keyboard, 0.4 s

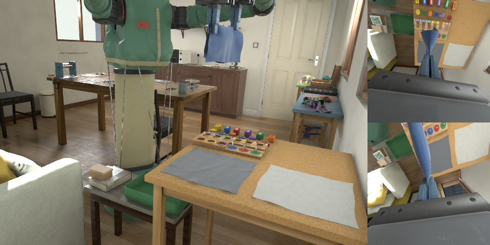R 88 -47 887, 0 100 0, 82 0 -57, 3. L 178 -67 1015, 0 100 0, 82 0 -57, 2. Base. Camera 1151, 1 28 96, 100 -5 0

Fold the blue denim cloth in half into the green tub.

R> x3 L> x2
